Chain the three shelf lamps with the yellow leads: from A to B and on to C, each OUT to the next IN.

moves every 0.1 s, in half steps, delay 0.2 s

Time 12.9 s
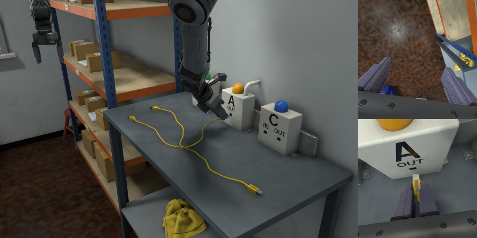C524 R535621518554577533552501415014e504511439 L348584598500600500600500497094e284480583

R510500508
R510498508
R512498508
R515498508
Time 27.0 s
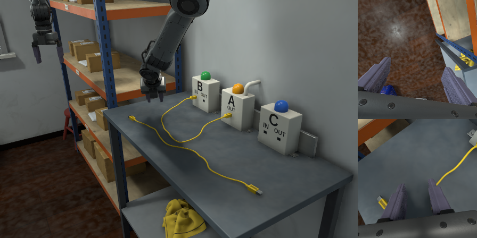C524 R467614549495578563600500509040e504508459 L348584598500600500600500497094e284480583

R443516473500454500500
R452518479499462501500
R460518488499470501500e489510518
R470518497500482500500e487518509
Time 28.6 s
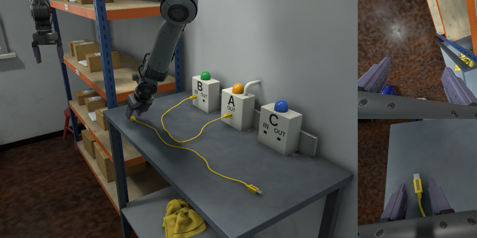C524 R445629544461578549578500562040e495515469 L348584598500600500600500497094e284480583

hold
hold
R500500500499500499460
hold
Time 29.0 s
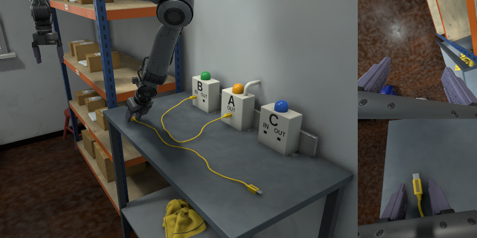C524 R444632544460578549578500563040e494517470 L348584598500600500600500497094e284480583

R499500501500500500500
hold
R500500500
hold
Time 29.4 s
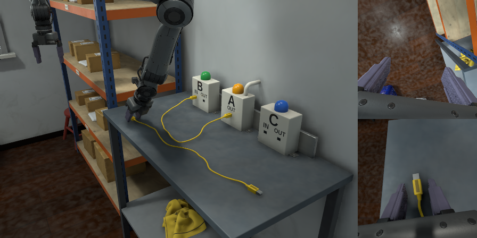C524 R444632544461578548578500563038e493517470 L348584598500600500600500497094e284480583

hold
hold
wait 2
R504482502500502500500
R510464502500508500500
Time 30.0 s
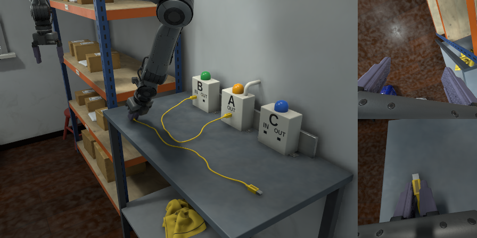C524 R444632544461578548578500563014e493517470 L348584598500600500600500497094e284480583

R528454504500522500500
R544452506500538500500
R560456510500550500500
R570464512500556500500
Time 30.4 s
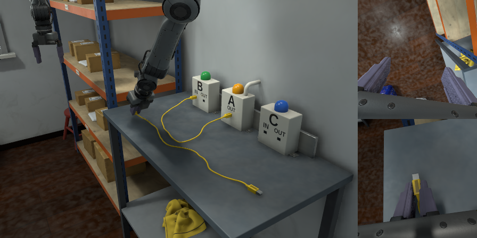C524 R448624545467578553585500553014e498513467 L348584598500600500600500497094e284480583

R576474512501558499500
R574484511501558499500
R573490509500558500500
R570494509500560500500
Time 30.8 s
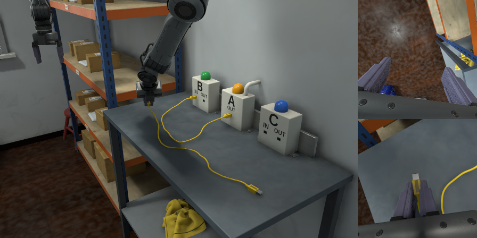C524 R464617547492578562599500513014e502512457 L348584598500600500600500497094e284480583

R570498509500560500500
R570500509500558500500
R573502509501558499500
R573506509500558497500
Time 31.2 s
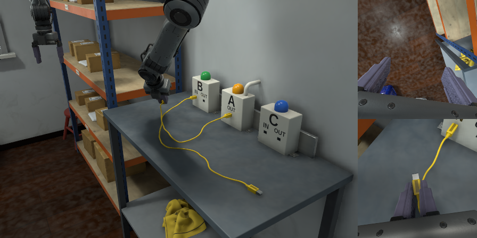C524 R480616549519578559595501469014e500515454 L348584598500600500600500497094e284480583

R570510509499556499500
R569512511500552500500
R565516512500546500500
R557516513500540500500
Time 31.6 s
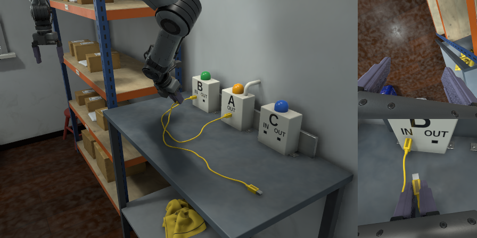C524 R496618551542578546573500432014e495520456 L348584598500600500600500497094e284480583

R545512514500528500500
R533510513500516500500
R525506510500508500500
R517500509
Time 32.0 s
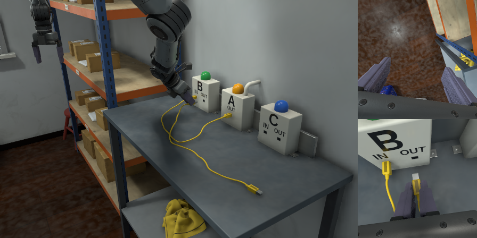C524 R507621554553578533553500415014e489525462 L348584598500600500600500497094e284480583

R511498509
R508500506
R504500502
hold
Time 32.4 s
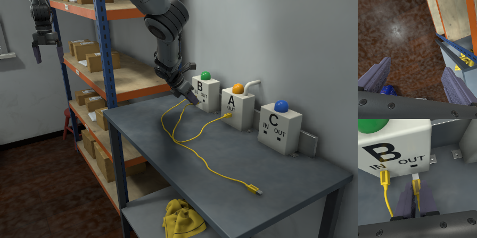C524 R511621556553578532551501414014e487525465 L348584598500600500600500497094e284480583

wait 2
R504500502
R510500505
R512500508
R510500508
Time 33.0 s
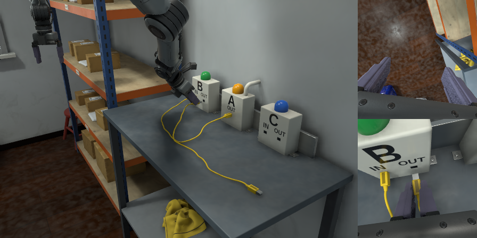C524 R511621556553578532551500414014e487525466 L348584598500600500600500497094e284480583

R510500508
R512498508
R514496509
R517496509
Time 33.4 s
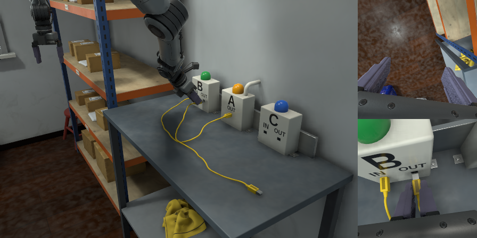C524 R514621558553578532551500414014e487525467 L348584598500600500600500497094e284480583

R521496511
R526494514
R528492516
R530492516
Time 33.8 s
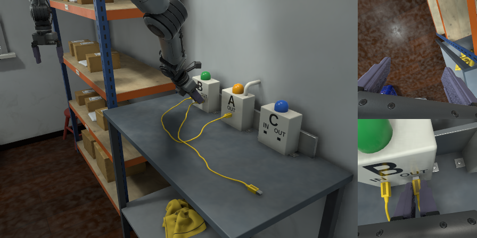C524 R516621559553579532551500414014e487524469 L348584597500600500600500497094e284480583

R526492514
R525492513
hold
hold
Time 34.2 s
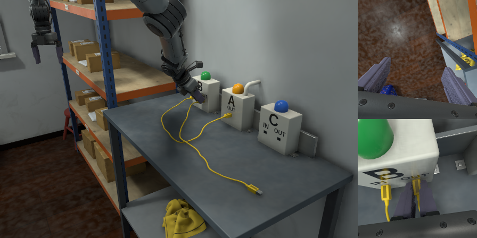C524 R517621560552580531552500414014e486524470 L347585597500600500600500497094e284480583

R514496506
R504500502
R499500499
R496502496
hold
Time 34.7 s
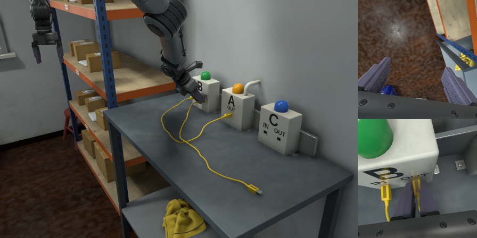C524 R517621560553579532551500414014e486524470 L348584598500600500600500497094e284480583

hold
hold
R497500497499500499526
R499500499
hold
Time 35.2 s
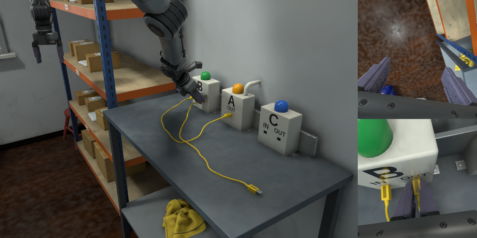C524 R517621560553578533551501414014e486524469 L348584598500600500600500497094e284480583

hold
hold
R501500499
hold
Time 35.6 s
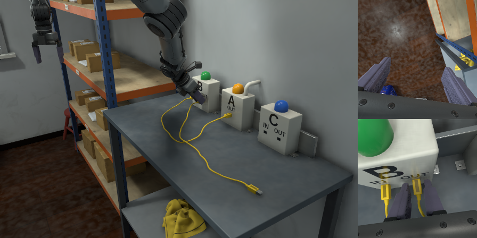C524 R517621560554578532552500414033e486524470 L348584598500600500600500497094e284480583

hold
hold
R488488489
R477478475500502500500
R482474444500506500500
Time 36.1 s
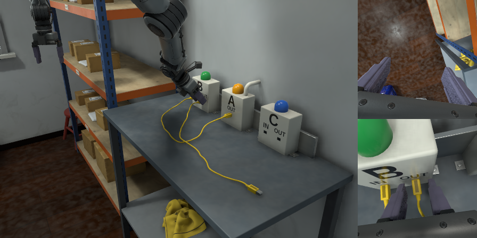C524 R516621559554578532551500414040e486524470 L348584598500600500600500497094e284480583

R490476417500512500500
R503480390500522500500
R512488373500532500500
R522492367500540500500
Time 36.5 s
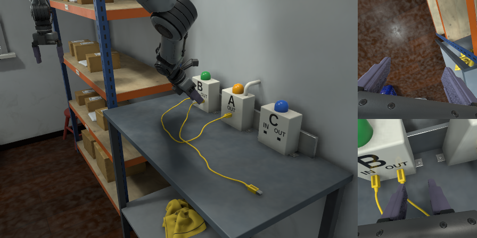C524 R513615545556578528545500411040e492523457 L348584598500600500600500497094e284480583

R527496365500544500500
R530498366500546500500
R531502364500548500500
R531502367500550500500
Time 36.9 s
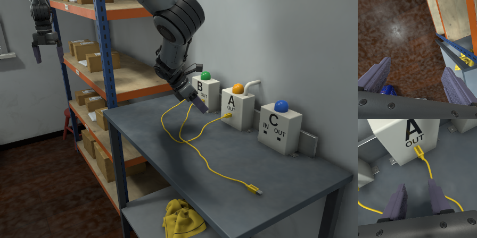C524 R518613516561578511516500401040e495522437 L348584598500600500600500497094e284480583

R531502367499552501500
R531504367499552501500
R532506366499550499500
R534506367499550499500
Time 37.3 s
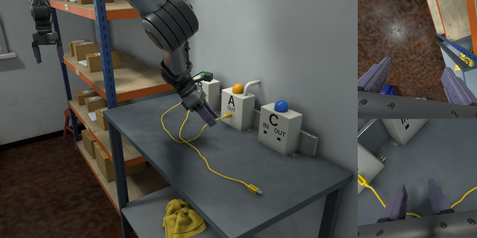C524 R525614487560579487478500402040e491522419 L348584598500600500600500497094e284480583

R535508369500550500500
R535510372500548500500
R535510374499544499500
R533512384499538499500
